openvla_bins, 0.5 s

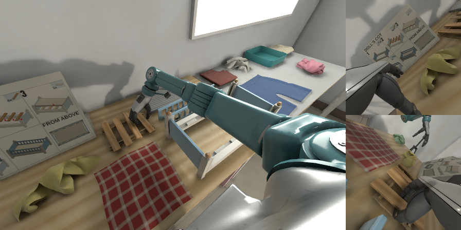R -150 22 676, -2 70 71, -79 42 -44, 38, tips 15 20 124, 21 72 125, 5 74 125. L -474 233 307, 0 70 72, 58 58 -57, 96, tips 15 12 123, 21 -106 124, 4 -106 125. Base. Head -35 46. Camera 1303, 0 -70 -72

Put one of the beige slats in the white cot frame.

128 128 128 128 128 128 66 128 131 128 128 123 128 128 122 128 128 128 128 128 128 128 255 128 128 128 128 128 128 128 128 128 128 128 128 128 128
